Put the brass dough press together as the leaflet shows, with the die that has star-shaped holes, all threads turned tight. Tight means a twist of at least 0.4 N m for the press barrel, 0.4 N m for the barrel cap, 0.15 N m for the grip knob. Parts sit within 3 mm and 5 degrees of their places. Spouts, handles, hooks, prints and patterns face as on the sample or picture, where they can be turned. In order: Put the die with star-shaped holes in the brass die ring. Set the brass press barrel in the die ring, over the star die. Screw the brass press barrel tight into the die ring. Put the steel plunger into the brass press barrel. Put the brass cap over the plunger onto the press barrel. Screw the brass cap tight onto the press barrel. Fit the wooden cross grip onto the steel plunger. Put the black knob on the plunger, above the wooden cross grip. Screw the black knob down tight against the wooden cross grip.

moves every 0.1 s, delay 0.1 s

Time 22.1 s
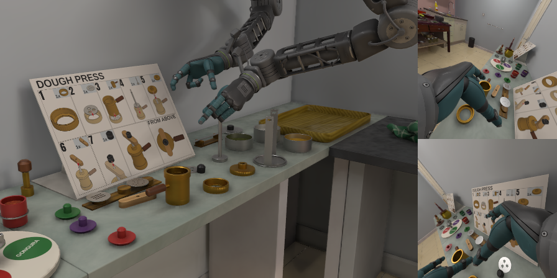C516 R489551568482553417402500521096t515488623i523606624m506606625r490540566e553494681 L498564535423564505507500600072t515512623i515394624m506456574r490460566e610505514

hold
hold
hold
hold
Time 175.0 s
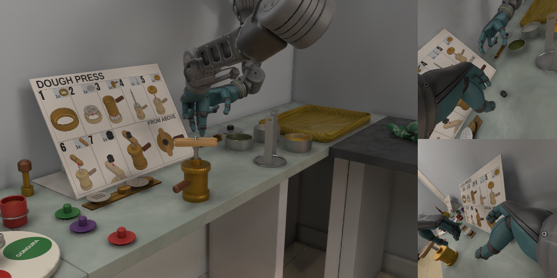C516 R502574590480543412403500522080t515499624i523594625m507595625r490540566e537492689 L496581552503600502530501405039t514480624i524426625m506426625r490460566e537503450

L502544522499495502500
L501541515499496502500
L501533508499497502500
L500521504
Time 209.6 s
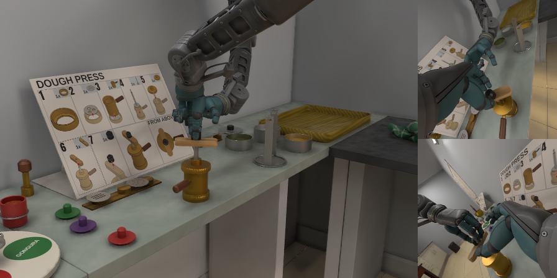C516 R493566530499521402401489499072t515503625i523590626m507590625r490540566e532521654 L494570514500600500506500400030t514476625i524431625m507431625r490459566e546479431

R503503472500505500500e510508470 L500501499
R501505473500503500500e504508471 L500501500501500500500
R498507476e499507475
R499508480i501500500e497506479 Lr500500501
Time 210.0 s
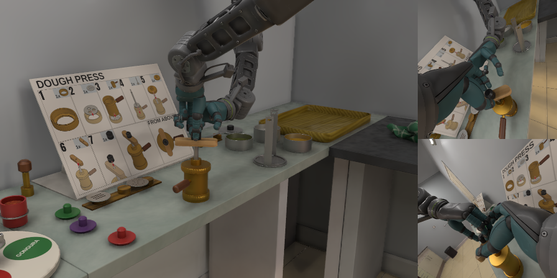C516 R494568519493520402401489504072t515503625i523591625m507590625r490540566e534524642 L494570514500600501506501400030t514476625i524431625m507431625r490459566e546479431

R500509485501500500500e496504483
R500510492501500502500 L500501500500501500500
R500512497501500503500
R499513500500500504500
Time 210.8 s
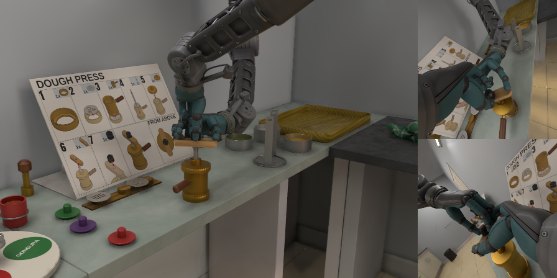C516 R493574513492519402402482505071t526505624i524591625m510591625r490540566e530526635 L494570514500600501506501400030t514476625i524431625m507431625r490460566e546479431

Rt487497500m494499501
Rt485497500
R500510502t483497499m494499501 L500500500
R501511502t482497499
Rt480497499
Rt479497498m494499500
Rt477497498m493499500
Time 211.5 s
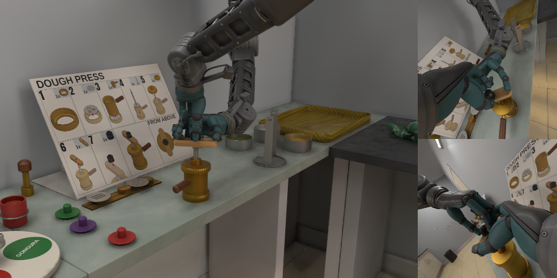C516 R493573513491518402402482505072t525504625i524591625m509591625r490540566e530526635 L494571514500600501506501400030t514476625i524431625m507431625r490460566e546480431

Rt476497498
Rt474497498m493499501
R501513503t473498497m492499501
Rt472498496 L500500499500501501500
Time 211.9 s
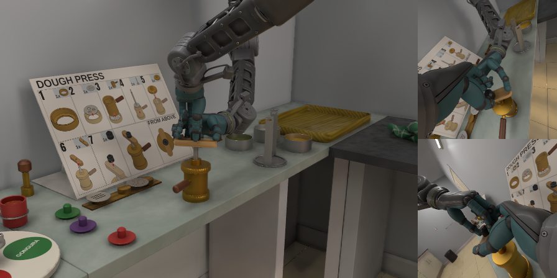C516 R493573513491518402402482505072t522503625i524591625m508590625r490540566e530526635 L494571514500600501506501400030t514476625i524431625m507431625r490460566e546480431

Rm492499500
R501513503t473498496 L500500499500501500500
R501513503t472498496
R501513504t472498495
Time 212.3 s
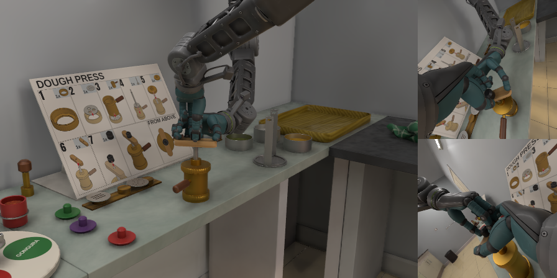C516 R493572513491518402402482506072t520503625i524591625m506590625r490540566e530526635 L494571513499600501504501400030t514476625i524431625m507431625r490460566e546479431

R501512504m494500501
Rt473498495
Rt473498495
R501513504m496500501
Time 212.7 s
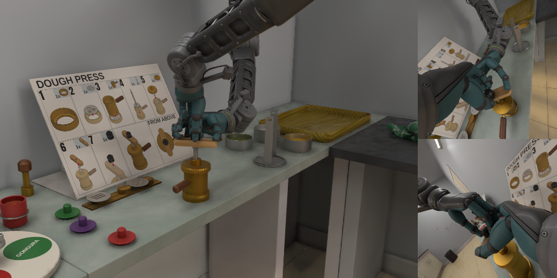C516 R493572513491518402402483506073t517503624i524591625m505590625r490540566e531526635 L494571513499600501504501400030t514476625i524431625m507431625r490460566e546479431

R501512504
Rm496501501
Rt475499495m497501500 L501500501
Rt476499496
hold
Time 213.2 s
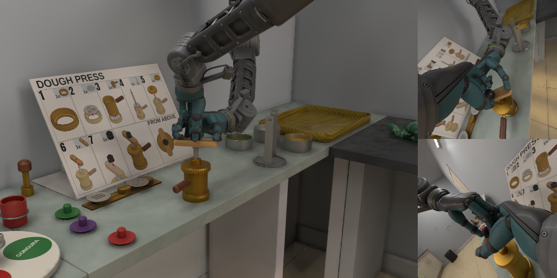C516 R493572513491518402402483506073t516503624i524591625m504590625r490540566e531526635 L494571513499600501504501400030t514476625i524431625m507431625r490460566e546479431

Rt477499496m498501500
hold
Rt477498496 Lt501493500i500509501m500505500
Rm498501501
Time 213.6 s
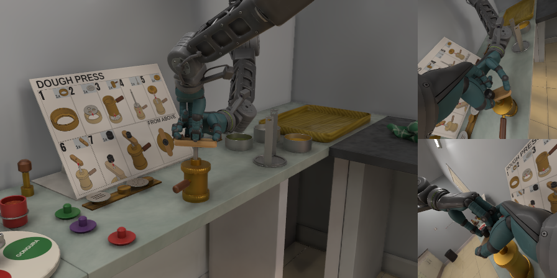C516 R493572513492518402402483505072t517503624i524591625m505591625r490540566e531526635 L494571513499600501504501400029t515476625i524432625m506431625r490460566e546479431

Lt500494500i500506500m500506500
Rt476499496 Lt500499499i500503499m500506499
Rm498501500 Lt500492498i499506499m500503499r500500499
L500500501t502480494i498511497m499506497r500500497
Lt503471489i498515494m499510495
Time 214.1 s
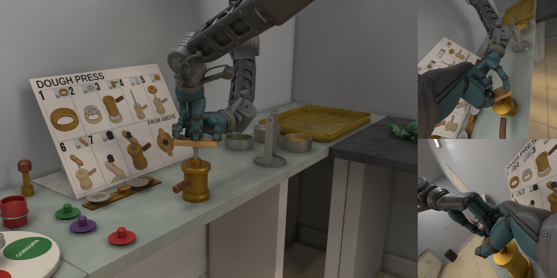C516 R493572513492518402402484505072t517504624i524591625m506591626r490540566e531526635 L494571513499600501504501400018t515471625i524440626m506438625r490460566e546479431

Rm498501500 Lt503473490r500500497
L500499501501503500500i497514495r500500497
L500499501501509500500r500500497
Rt476499495m499500500 L499499502500516500500t502474490m500510496r500500497
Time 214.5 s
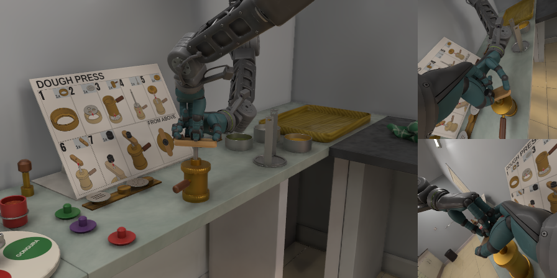C516 R493572513492518402401484505072t517504624i524591625m506591625r490540566e531526635 L494571513499600501503501400015t515469624i524440626m506439624r490459562e546480431

R500512504 L499499502500523500500t501475491m500509496r500499497
Rt476500496 L500499502500527500500t500477492m500508497
Rt476501496m498500501 L500499502500529500500t498478492i498514495m500506497r500499497e475504508
L500500501500525499500t496479493i499513495m500505498
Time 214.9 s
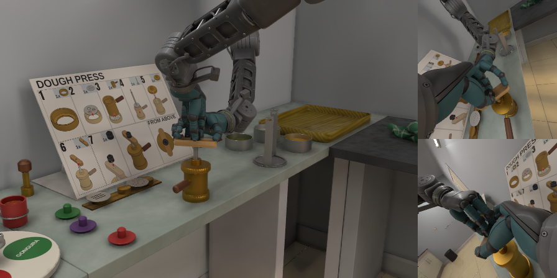C516 R493572513492518402401484505073t518503624i524591625m507591625r490540566e531526635 L494571513499600501469501405015t519470625i523439626m506440624r490459558e537482434

Rt476501496 L501500501500518499500t495480494i499513496m500503499r500499498
Rt477501497 L501500501500512500500t494482494i499513496
R501512504t478501497 L501500501500510500500m500503498
Rm497499500 L501500501500510500500t495483494i498511496m500502498r500499500
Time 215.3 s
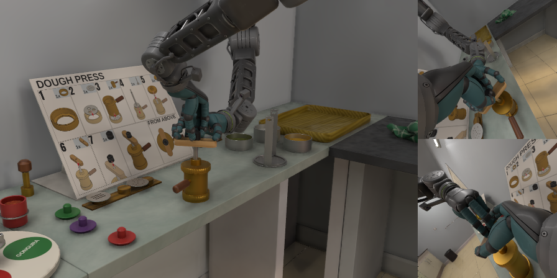C516 R493572513492518402401484506072t518504624i524591625m507591625r490540566e531526635 L494571513500600501449501414016t518470625i524439626m506440625r490458556e533483436

Rt479501497 L500500501500510500500t497484495
Rt478501497 L500500501500510500500m500504498
Rt477501497m497498500 L500499501500510500500t499480494i498512496m500506498
L500499501500509500500t500478492i498513495m500507497
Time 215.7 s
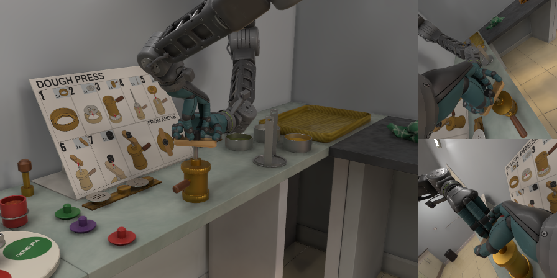C516 R493573513492518402402483505072t520505624i524591625m507592625r490540566e531526635 L494571513500600501437501422016t515470624i524440626m506438625r490457556e530484437

Rm496497500 L500499501500509500500i497513495
Rt477501497 L500499501500510499500t499478493
Rm496497501 L500499502500510499500t499479493
Rm497496501 L500499502500514500500
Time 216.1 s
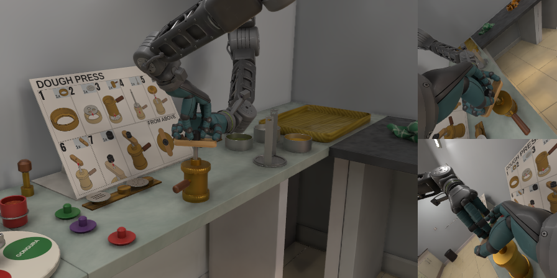C516 R493573513492518402402483505072t520504624i524591625m507592625r490540566e531526635 L494571513501600501426501433016t515470624i524440626m506438625r490457556e526485440

L500500501501521500500
L500500502501527500500
L500499502500529500500e476500514
Rt477502498m496496500 L500499501500529500500
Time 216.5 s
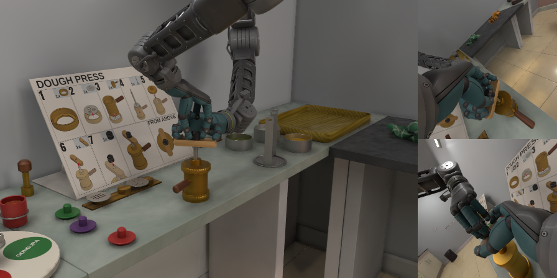C516 R493573513491518402402483506072t520504624i524591625m507591626r490540566e531526635 L494571513501600502409501458016t515470624i524439626m506439624r490457556e519486444

L500499501500529500500
R501512503 L501499501500529500500
Rt477502497 L500500501500529500500
L500500501500529499500
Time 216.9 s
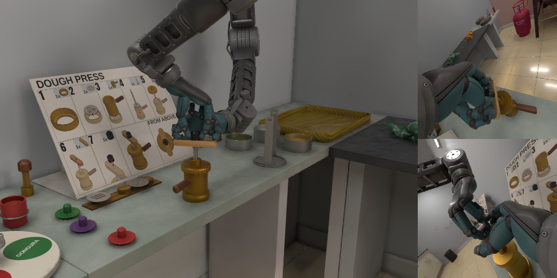C516 R493573513491518402402483505072t520504624i524592625m506591625r490540566e531526635 L494571513501600501400501497016t515470624i524439626m506439624r490457556e511486449

Rt476502497i500498500m497496500 L500499501499529500500
L500499501499530500500e482496513
Rt475502497 L500500501500530500500
Rm497495500 L500499501500525500500i498515495m500505498
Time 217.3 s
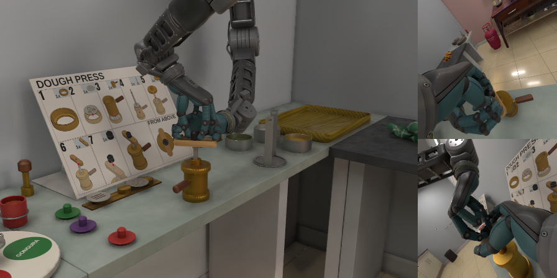C516 R493573513491518402402483506072t520504624i524591625m506591625r490540566e531526635 L494571513501600500406501533015t517469624i524438626m506440624r490457556e506485453

L500499500500517500500
Rt474501497 L500499500500512500500t494480493i498517494
Ri500501500 L500500500500510500500
Rt473501497 L500500500500510500500t493481493m500503498
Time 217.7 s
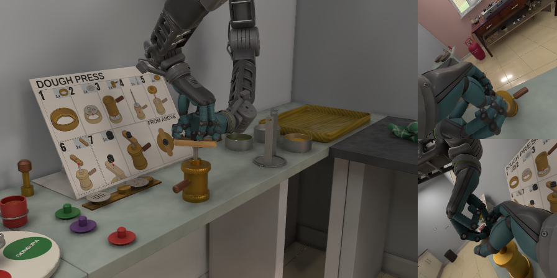C516 R493573513491518402402483506071t520504624i524590625m506591625r490540566e531526635 L494571513501600500419501559015t519469624i525438626m506440624r490457556e502484457

Rt473501496 L500499500500510500500t492482494i497516495m500503499
L500499500500510500500
Rt472501496 L500500500500499500500
hold
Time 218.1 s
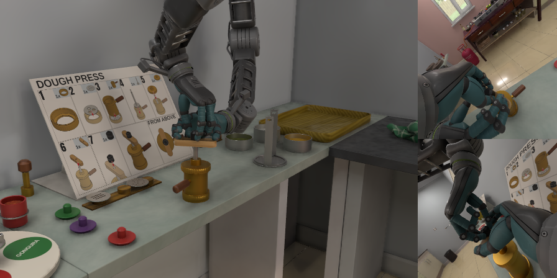C516 R493573513491518402402483506072t520504624i524591625m506591625r490540566e531526635 L494571513501600500426501568014t519469624i525439626m506440625r490457556e501484458

Rt471500496m497495500
Lt492483494i496514495
Rt472500495 L501500500
Lt494486495i497512496
Lt498495499i499505499m500501500
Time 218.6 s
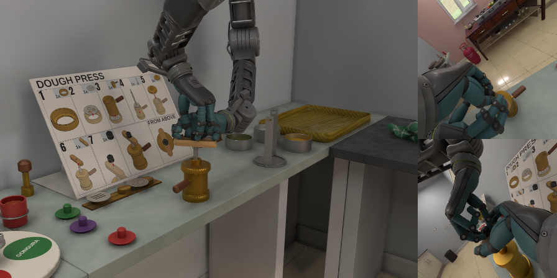C516 R493572512491518402402484506072t519504624i524591625m506590625r490540566e531526635 L494571512501600500423501564015t517469624i525439626m506440625r490457556e501484457

Lt500501500i501499500m500499500
Lt500503500i501497500m500497500
Rt472501496 Lt499504500i500496500m500494500
Lt498508500i499490499m500490500r500502504
R502512504m498496500 Lt498507500i499493499m501493500r500501505
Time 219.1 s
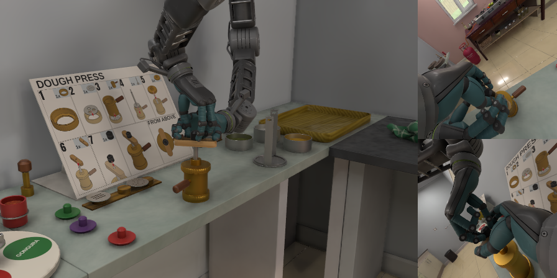C516 R493572512491518402401484506072t519504624i524591625m506590625r490540566e531526635 L494571512501600500423501564023t518473625i525434627m506435625r490457556e501484457

Lt497505499i499497499m501497500r500501505
Ri500499500 L500500501500499500500r500501505
Rm498497501 L500500501500491500500t498503500i499501500r500501504
L500501501500481500500r500501504
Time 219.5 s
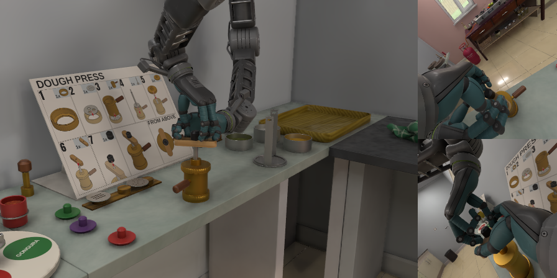C516 R493572513491518402401484506072t519504624i524592625m506590625r490540566e531526635 L494571512501600500423501563032t515477624i524429625m506430625r490459563e502484457

Ri500497501 L500501500500468500500
Rm498498500 L499500500500457500500
Rt473500496 L499500499500451500500
Ri501494501 L499500499500449500500t503503501e528500477
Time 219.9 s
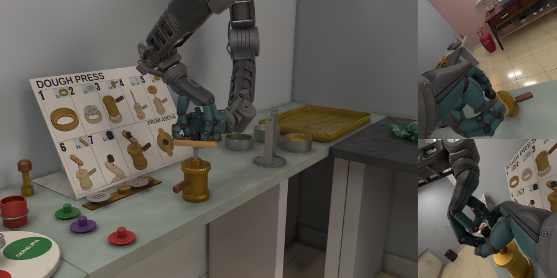C516 R493572513492518402401484505073t519503624i523594625m506589626r490540566e531526635 L494571513501600500402501520031t512476624i524430626m506430625r490460566e510486450

Rm498499500 L499500499500449500500t504504501
Ri501493500 L499500498500449500500
L500501499500450500500t504505501
Rt473500495i500497500m498499500 L501501500500450500500
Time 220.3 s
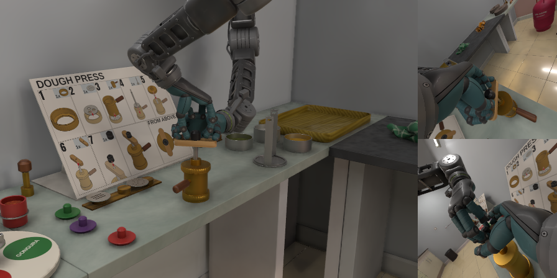C516 R493572513492518402401484505071t519503624i524590626m506590625r490540566e531526635 L494571513500600501409501459033t515478625i524430626m506430625r490460566e520486443

Ri499502500 L501500501500450501500t500498500e539490478
Rt472499495i499503500 L501500500500451501500t499496499
Ri500503500 L501499501501459501500
L501500501501470500500t499498500
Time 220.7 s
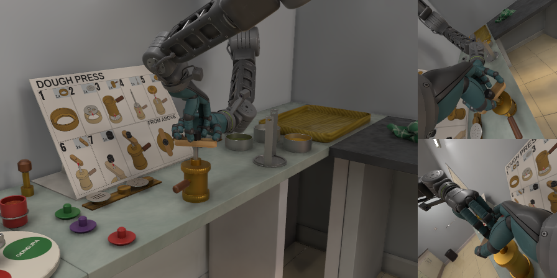C516 R493572512492518402401484505071t518504624i523589626m506590625r490540566e531526635 L494571513500600500458500409033t516478625i524430626m506430625r490460566e536483435

Rt473500495 L500500501501483500500
Rm498499500
hold
Rt473501496
